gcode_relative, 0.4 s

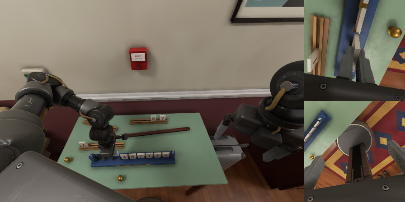R 362 -151 469, 0 0 -100, -18 -98 0, 110. L 313 313 130, 0 0 -100, -93 -38 0, 7. Head 20 45. Camera 145 28 788, 66 24 -71, 34 -94 0

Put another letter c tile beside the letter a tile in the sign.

T2 G91 G1 X-0.9 Y-0.7 Z-7.7 A0.0 B0.0 C0.0 S0.2
